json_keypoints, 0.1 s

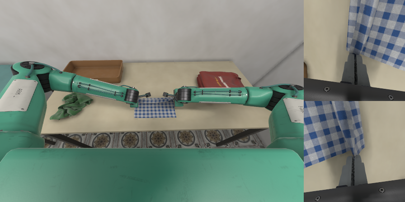R 560 -166 886, 50 2 -87, 87 3 50, 2. L 554 115 885, 49 4 -87, -87 -2 -50, 2. Base. Head 0 55. Camera 128 -1 1486, 57 0 -82, 0 -100 0
{"right": {"points": [500.4, -168.3, 990.5, 550.5, -166.1, 880.9, 569.9, -165.5, 892.1]}, "left": {"points": [494.3, 110.3, 988.9, 544.1, 114.8, 879.3, 563.2, 115.4, 890.1]}, "base": [0.0, 0.0, 0.000], "head": [0.001, 0.958]}

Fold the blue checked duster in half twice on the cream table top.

{"right": {"points": [469.7, -169.6, 971.9, 529.7, -167.3, 867.3, 548.5, -166.7, 880.7]}, "left": {"points": [463.7, 108.1, 970.4, 523.2, 113.5, 865.7, 541.9, 114.0, 878.9]}, "base": [-0.1, -0.2, 0.000]}
